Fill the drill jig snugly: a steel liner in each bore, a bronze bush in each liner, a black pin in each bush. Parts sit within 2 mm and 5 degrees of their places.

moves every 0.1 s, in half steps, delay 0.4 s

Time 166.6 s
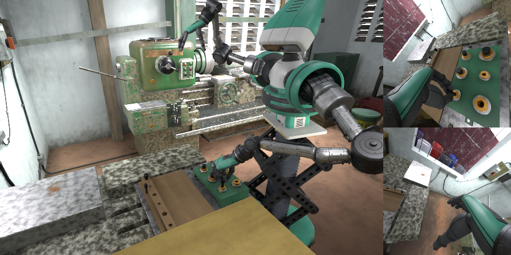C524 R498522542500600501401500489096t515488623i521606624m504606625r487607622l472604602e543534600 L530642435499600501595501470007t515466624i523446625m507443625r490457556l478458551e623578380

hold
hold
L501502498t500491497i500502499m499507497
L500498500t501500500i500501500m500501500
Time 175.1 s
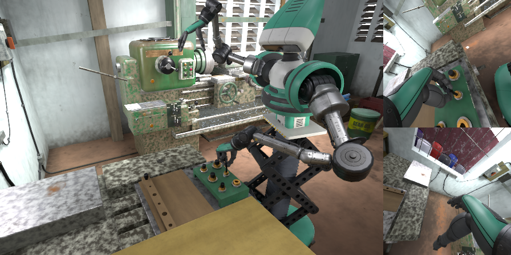C524 R498522542500600501401500489096t515488623i521606624m504606625r487607622l472604602e543534600 L538640460500600501567501426005t515463624i524443625m506443625r490458556l478458551e616589385

L502530497
L503522500
hold
L501508498
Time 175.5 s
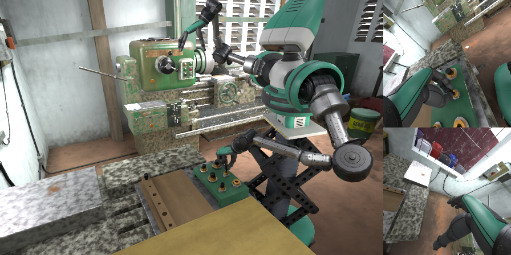C524 R498522542500600501401500489096t515488623i521606624m504606625r487607622l472604602e543534600 L538644460499600502567501426004t515463624i524444625m505444625r490458556l478458551e617590386

hold
hold
L500502500t500493498i499504499m500504499
L500498500t500501500i500501500m500501500
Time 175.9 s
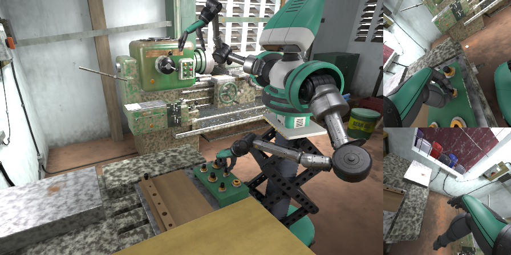C524 R498522542500600501401500489096t515488623i521606624m504606625r487607622l472604602e543534600 L538647460499600501567501426004t515463624i524444625m505444624r490458556l478458551e618591387

L500496500i500499500m500499500
L500492500t500501500i500498500m500498500
L500482500t500501500i500498500m500498500
L500472500t500502500i500497500m500497500
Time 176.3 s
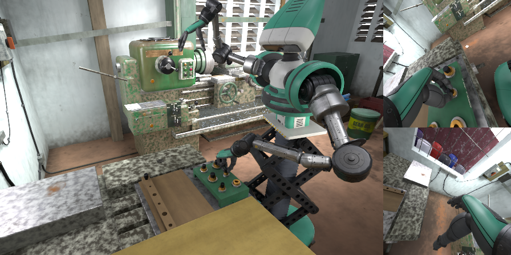C524 R498522542500600501401500489096t515488623i521606624m504606625r487607622l472604602e543534600 L538647460499600501567501426005t515463624i524443625m505444625r490458556l478458551e618591387

L494470501500498500500t500508500i500493500m500492500r500500503l500502502
L483474500500496500500t500507500i500493500r500501503l500501503
L457480499500494500500m501495500r500502507l501502506
L432484498500490500500m501498500r500501504
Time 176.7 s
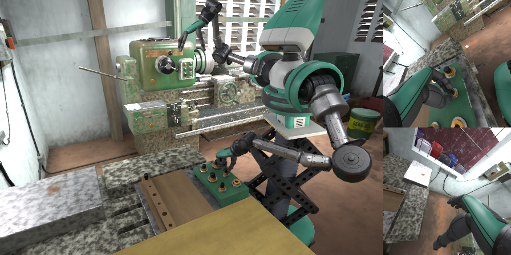C524 R498522542500600501401500489096t515488623i521606624m504606625r487607622l472604602e543534600 L538646460500600501567501426009t515466624i524441625m505441625r490458556l478458551e617591387

L412490499498486499500i500499500l500500503
L401494498498484499500r500500502l500500502
L394498498500482500500
L392500496499482502500r500500502
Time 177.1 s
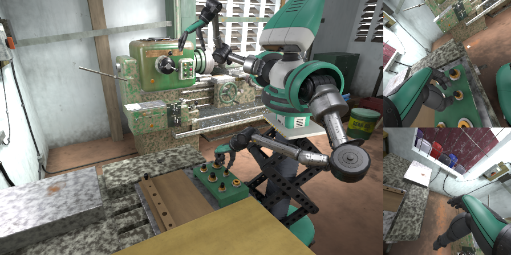C524 R498522542500600501401500489096t515488623i521606624m504606625r487607622l472604602e543534600 L534641460500600501569501427023t514473624i524434625m506434625r490459560l478460554e615591387

L394502498499482502500r500500502l500500501
L394504498499482502500
L392506496499482502500
L392508496499482502500
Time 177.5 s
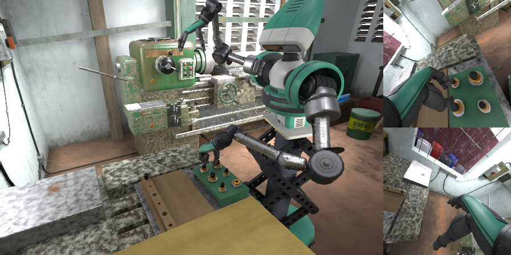C524 R498522542500600501401500489096t515488623i521606624m504606625r487607622l472604602e543534600 L515639460501600501576500435025t514473624i524433625m506433625r490459564l478460558e602600395

L393510495499482502500
L395512496499482502500
L393512495499482504500
L392512496499482504500
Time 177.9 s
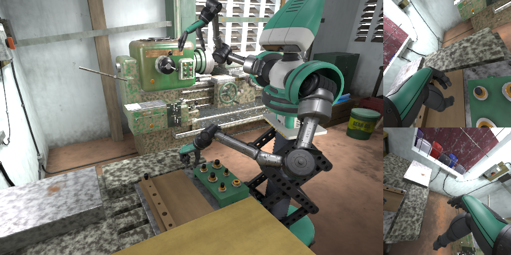C524 R498522542500600501401500489096t515488623i521606624m504606625r487607622l472604602e543534600 L494640460501600501583500445025t514473624i524433625m506433625r490459565l478460559e586604405

L390514495498482503500
L393516495499482502500
L403516495499484502500
L419518493498486503500
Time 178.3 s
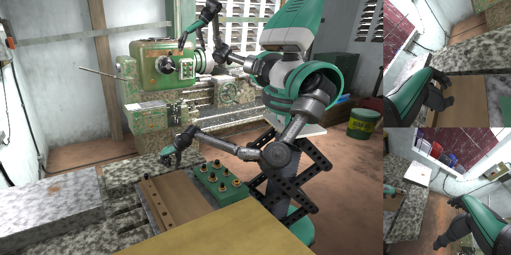C524 R498522542500600501401500489096t515488623i521606624m504606625r487607622l472604602e543534600 L472642459501600501589499455025t514473624i524433625m506433625r490459565l478460559e571601416

L446516496498490503500
L472516495
L489512495
L495508497500498503500
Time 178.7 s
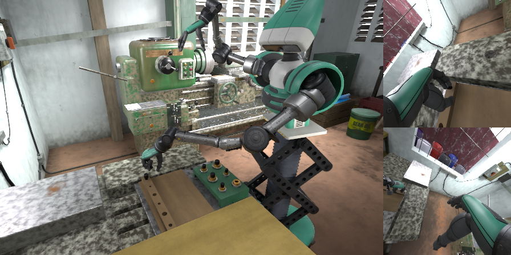C524 R498522542500600501401500489096t515488623i521606624m504606625r487607622l472604602e543534600 L452645459502600501594499465025t514473624i524433625m506433625r490459565l478460559e555592431

hold
hold
hold
hold
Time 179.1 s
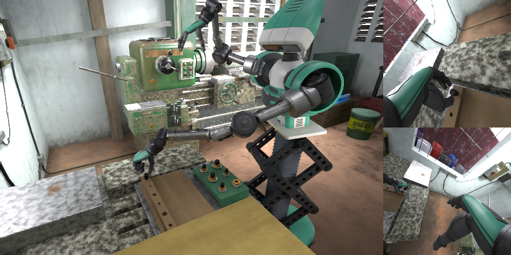C524 R498522542500600501401500489096t515488623i521606624m504606625r487607622l472604602e543534600 L444648458501600500595499469025t514473624i524433625m506433625r490459565l478460559e548583440

L502516501t501496500i500505500m500505500
L503528502
L503526502t500496500i500505500m500505500
L499512502t500497500i500505500m500505500
